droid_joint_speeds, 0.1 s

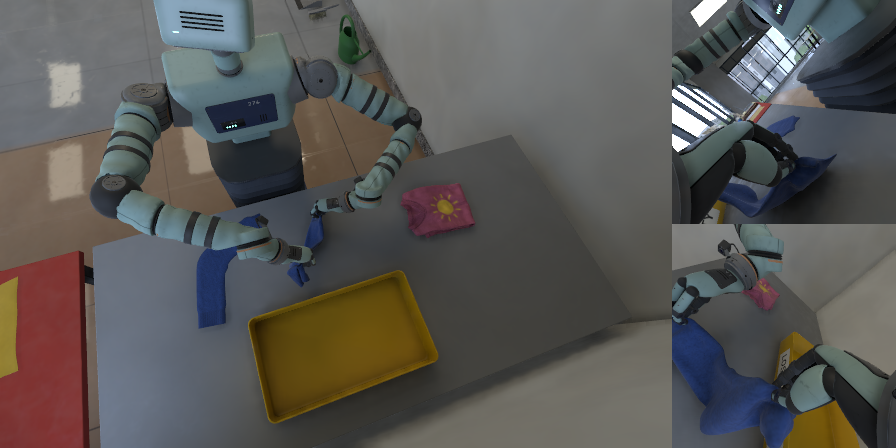R joints 109 39 -96 84 126 -42 -1, 545 44 162, 0 1 -100, 34 94 0, 0, tips 11 34 103, 17 45 105, 3 46 104. L joints 43 65 -43 113 135 -71 -46, 382 145 67, -6 -26 -96, 22 94 -27, 0, tips 14 -41 101, 22 -46 105, 4 -48 105. Torso joints 215. Base. Camera 791 25 998, -36 16 -92, 31 95 4

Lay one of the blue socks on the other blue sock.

[0.00, 0.00, 0.00, 0.00, 0.00, 0.00, 0.00, 1.00, 0.000, 0.000, 0.000, 0.000, 0.000, 0.000, 0.000, 0.000, 0.000, 0.26, 0.20, -0.04, 0.29, 0.02, -0.14, 0.35, 1.00, 0.000, 0.000, 0.000, 0.000, 0.000, 0.000, 0.000, 0.000, 0.000, 0.000, 0.000, 0.000, 0.00]
